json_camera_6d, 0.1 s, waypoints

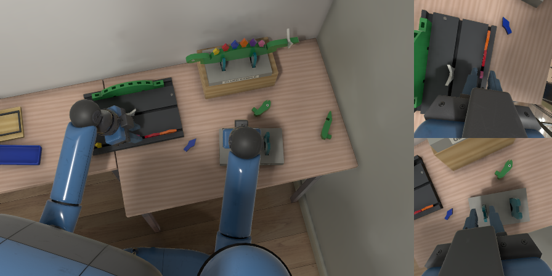R 86 -9 1301, -1 -9 100, 100 -1 1, 28. L -205 -13 1343, 40 20 89, 22 93 -30, 27. Base. Camera 1336, 1 -32 -95
{"right": {"position": [0.086, -0.009, 1.301], "rotation": [-0.008, -0.996, -0.091, 1.000, -0.009, 0.014], "gripper": 0.028}, "left": {"position": [-0.205, -0.013, 1.343], "rotation": [0.888, -0.318, -0.332, 0.219, 0.928, -0.302], "gripper": 0.027}, "base": [0.000, 0.000, 0.000]}

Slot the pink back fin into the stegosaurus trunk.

{"right": {"position": [0.087, -0.009, 1.301], "rotation": [-0.011, -0.996, -0.086, 1.000, -0.012, 0.007], "gripper": 0.028}, "left": {"position": [-0.206, -0.012, 1.346], "rotation": [0.885, -0.319, -0.339, 0.216, 0.927, -0.308], "gripper": 0.027}, "base": [0.000, 0.000, 0.000]}
